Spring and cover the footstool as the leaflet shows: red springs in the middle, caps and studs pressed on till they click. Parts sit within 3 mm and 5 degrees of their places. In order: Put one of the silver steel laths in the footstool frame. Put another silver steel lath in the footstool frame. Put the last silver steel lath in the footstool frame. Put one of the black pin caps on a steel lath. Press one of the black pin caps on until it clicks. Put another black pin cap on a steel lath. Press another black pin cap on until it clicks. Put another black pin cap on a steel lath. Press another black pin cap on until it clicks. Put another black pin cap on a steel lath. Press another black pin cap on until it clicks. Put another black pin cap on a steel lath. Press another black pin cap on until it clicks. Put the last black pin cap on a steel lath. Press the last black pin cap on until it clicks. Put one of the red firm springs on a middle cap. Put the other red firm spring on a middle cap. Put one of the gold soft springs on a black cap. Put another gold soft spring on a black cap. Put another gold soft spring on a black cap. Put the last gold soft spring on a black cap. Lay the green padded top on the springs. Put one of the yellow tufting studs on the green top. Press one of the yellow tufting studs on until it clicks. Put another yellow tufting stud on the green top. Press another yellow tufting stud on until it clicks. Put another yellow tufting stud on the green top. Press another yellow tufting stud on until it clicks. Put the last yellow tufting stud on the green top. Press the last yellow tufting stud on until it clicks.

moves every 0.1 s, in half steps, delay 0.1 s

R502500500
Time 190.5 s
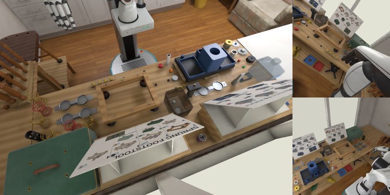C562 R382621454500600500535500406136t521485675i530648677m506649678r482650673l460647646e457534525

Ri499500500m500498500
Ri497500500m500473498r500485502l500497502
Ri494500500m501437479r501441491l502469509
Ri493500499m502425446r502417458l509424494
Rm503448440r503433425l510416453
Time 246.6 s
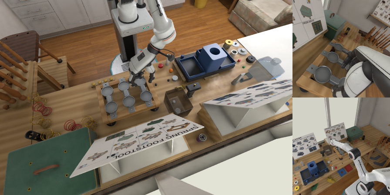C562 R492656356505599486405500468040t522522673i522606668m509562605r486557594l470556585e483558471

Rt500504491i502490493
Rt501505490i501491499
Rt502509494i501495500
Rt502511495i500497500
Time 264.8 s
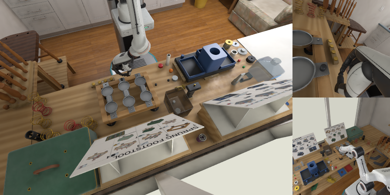C562 R456686392496599486407501536002t524549654i526581657m509562594r486558584l470557576e473555472

R457432452500470500500r500502498l500501499
R448456437500470500500
R441478431500472500500
R439494431498472500500
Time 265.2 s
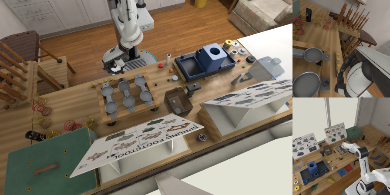C562 R447668381500599486401501510002t524549654i526581657m509563592r486559582l469559574e468550478

R446502437496474500500
R459508452496480500500
R471512469498486500500
R484510483
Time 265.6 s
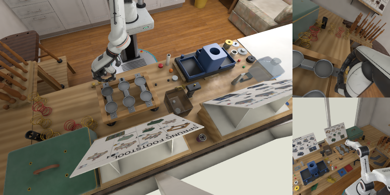C562 R435668367503599487400502491002t524549654i526581657m509563592r486560582l469559574e463553473

hold
hold
hold
R500498502498500500500
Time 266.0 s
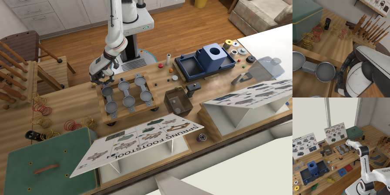C562 R433669365503599486401502488002t524549654i526581657m509563592r486560582l469559574e462554472

R500498502
R500500502
R500504502
R498506502
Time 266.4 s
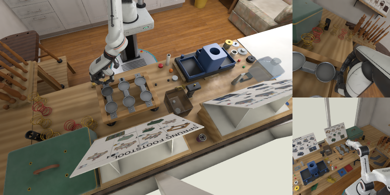C562 R433670365503599486401501488002t524549654i526581657m509563592r486560582l469559574e462554472

R498506502
R500504502
R500506502
hold
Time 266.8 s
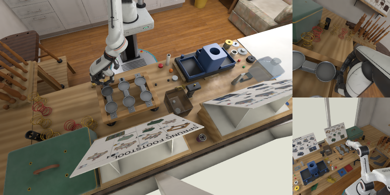C562 R433671365503599486401502488002t524549654i526581657m509563592r486560582l469559574e462554471

R500502502
hold
hold
hold
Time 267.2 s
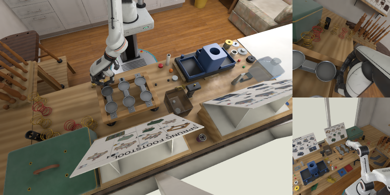C562 R433672365503599486401502488002t524549654i526581657m509563592r486560582l469559574e462554471

Rt500502499i500498499
Rt501500500i500499500
Rt500499500i500501500
Rt500498500i500502500
Rt500498500i500502500
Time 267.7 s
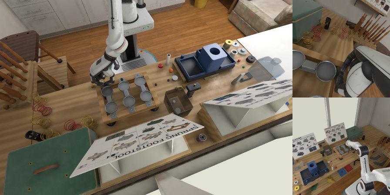C562 R433672365503599486401502488004t525548655i526582657m509563592r486560582l469559574e462554471

Rt500497500i500503500
Rt500494500i499507500m500499505r500499503l501498503
Rt500496500m500499508l501497504
Rm499500509r500498508l500499503
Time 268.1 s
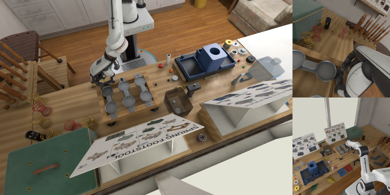C562 R433672365503599486401501488010t524544654i525587657m509563593r486559583l469558575e462554471

Rm499500507l500499502
Rm500500503r500499506l500500502
Rm500500503l501500502
Rr500500503l501500502
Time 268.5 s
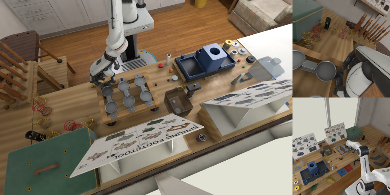C562 R433672365503599486401501488014t524542654i525591657m509562603r486557591l469556579e462554471

Rm500500502l500500502
Rl500500503
hold
R500492502l501500502
R500478502
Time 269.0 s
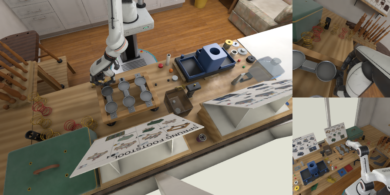C562 R433672365503599486401501488013t524542654i525591657m509562605r486557594l469556583e462554471

R494474501504500502500
R484482497512500503500
R476494496516500503500
R474498496518500504500
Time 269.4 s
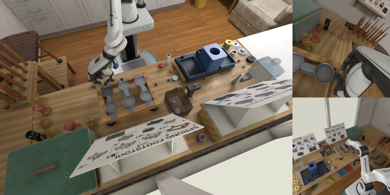C562 R432668365502599490401501488013t524542654i525591657m509562605r486557594l470556584e461555471

R480498500514500505500
R490498501
R498498502
hold
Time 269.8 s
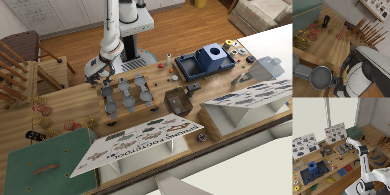C562 R428668365500600500401500488013t524542654i525591657m509562605r486557594l470556584e460558467

hold
hold
R500500502
R500506500
R500514500
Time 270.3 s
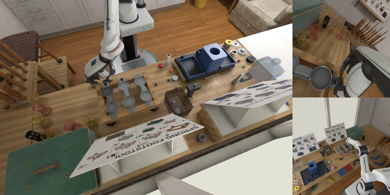C562 R427668365500600499401500488013t524542654i525591657m509562605r486557594l470556584e460558467

R498518500502500500500
R498520502t500500501
R498520504500500500500
R499518506
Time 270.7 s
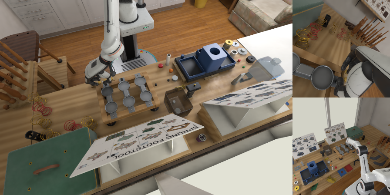C562 R428670364500600500401500488013t523542653i525591657m509562605r486557594l470556584e460559465

R498520504t502500503
Rt502499504
hold
Rt503499505
hold
Rt503498505
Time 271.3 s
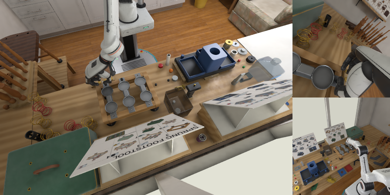C562 R428670364501600499401501487012t523543653i525591657m509562605r486557594l470556584e460559465

R498498500500500500500t503498505
R498488502502500502500t503498505
R504480504502502504500
R535474511500510504500t501499501
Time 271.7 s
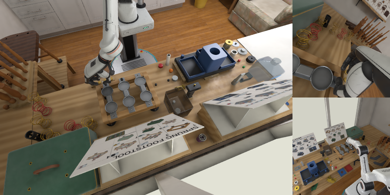C562 R427669364501600500401501487014t526542658i525591657m509562605r486557594l470556584e460559466

R568472516498518502500t499500498
R590474518496524502500t499501497
R600472517496528502500t499501497
R606470518498530500500
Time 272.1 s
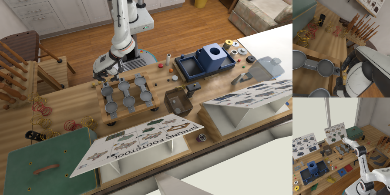C562 R443663367499600497400499502013t525542656i525591657m509562605r486557594l470556584e466558467

R606472518498528500500
R606472518498528500500t499500500
R606472520498528500500
R606472518498528500500
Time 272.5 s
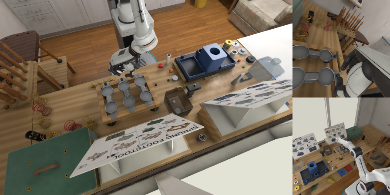C562 R466657370497600494403499524013t525542655i525591657m509562605r486557594l470556584e476560466

R606474518498528500500
R606482518498528500500
R608492518498528500500
R606510518498528500500
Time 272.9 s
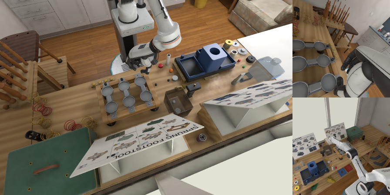C562 R487652374495600492409498542013t524542655i525591657m509562605r486557594l470556584e486567463

R598532519498528500500
R582562517498528500500
R561584512498528500500
R539600508498528500500
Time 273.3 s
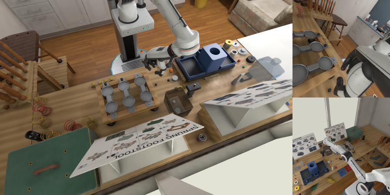C562 R510662378491599492422498563013t524542655i525591657m509562605r486557594l470556584e496581457

R518604504496528500500
R506604503496528500500
R502592502498524498500
R500576502498520498500
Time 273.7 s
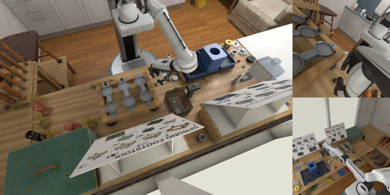C562 R514684379487599493438497578013t524542655i525591657m509562605r486557594l470556584e500600451

R498556500498514498500
R498530498498506498500
R498508500498502498500
R498498500
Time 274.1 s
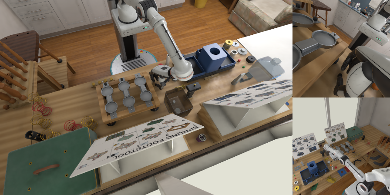C562 R514695379486599493445498583013t524542655i525591657m509562605r486557594l470556584e500611449

hold
R498500500
R500504502500498498500
R500510502500498496500
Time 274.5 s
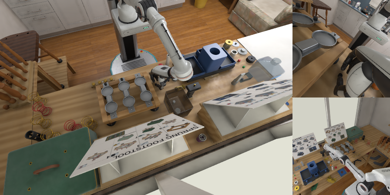C562 R514695378486599493445499583013t524542655i525591657m509562605r486557594l470556584e500610449

R500512502
R498510502
R498508502
R498504502
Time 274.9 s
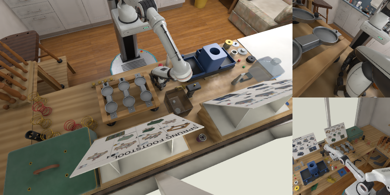C562 R514698378488599492444500583013t524542655i525591657m509562605r486557594l470556584e500610449

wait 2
Ri500500499
hold
R498498502
Rt500502500i500498500
R498498502498500500500t500505500i500496500
Ri500496500
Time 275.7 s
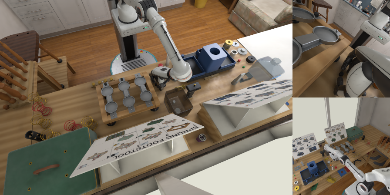C562 R514698378488599492444500583012t524543654i525590656m509562605r486557594l470556584e500610449

Ri500495500
Rt500502500i500495500
Rt500502500i501495500
Rt500503500i501495500
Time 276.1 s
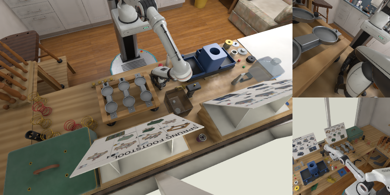C562 R514698378488599492444500583005t524548654i525585657m509562605r486557594l470556584e500609449

Rt500499500i500499500
Rt500501499i500499499m500500499r500500499
Rt500503498i500497498m500499495r500500496l500500496
R498498502l501500496
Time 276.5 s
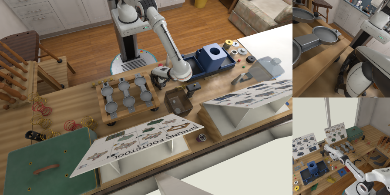C562 R514698378488599492444500583003t524548655i526583657m509562605r486557594l470556584e500609449

R498488502t501504499i501497499m500500495r500500496l501501496
R498472502500498500500m500500495r500500496l501501497
R498450500500484500500i500497499r500500496l500501497
R496430500500470500500m500500496r500501496l500501497
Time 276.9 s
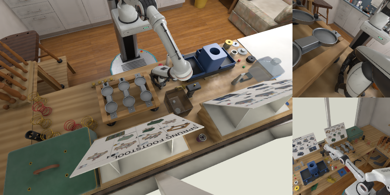C562 R514695378488599491444500583001t524549654i526582656m509561598r486557588l470557579e500607449

R492420497500464500500m500501496r499501496l500501497
R489420491500464500500
R485422485502462500500m500502498r499502498l500501498
R480424478502462502500
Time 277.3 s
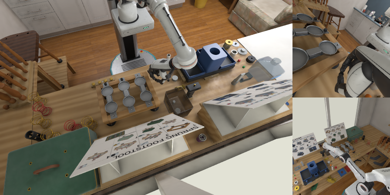C562 R513679377491599488425501566002t524549654i526582657m509562593r486557583l470558575e500590454

R475430468500462502500
R470438461500462500500i501496498r500502499
R464446453500462500500
R461454447498464502500
